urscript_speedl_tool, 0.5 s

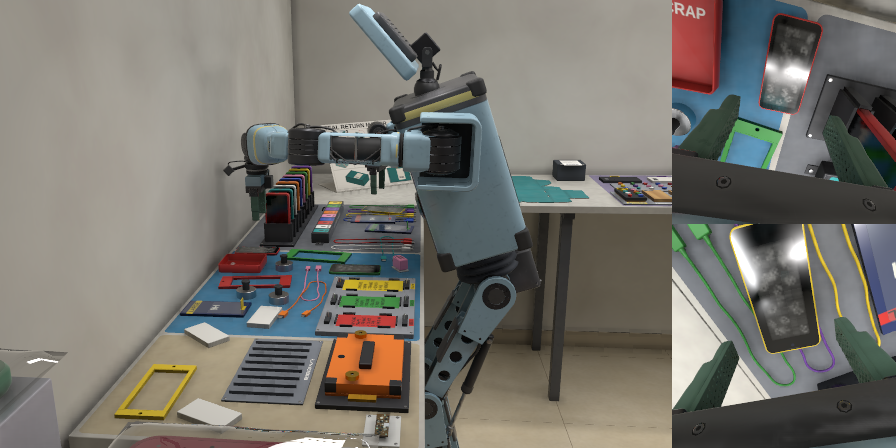R 143 550 2457, 0 100 1, -35 1 -94, 87. L -240 511 1977, 0 100 0, 13 0 99, 76. Base. Camera 1486, -1 27 96, 100 2 0

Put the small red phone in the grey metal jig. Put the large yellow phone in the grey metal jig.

speedl(in_tool([0.000, 0.000, 0.000, 0.00, 0.00, 0.00]), a=5) # right
rq_move(53) # right
speedl(in_tool([-0.002, -0.001, 0.065, 0.00, 0.00, 0.00]), a=5) # left
rq_move(79) # left
set_base([0.000, 0.000, 0.000])
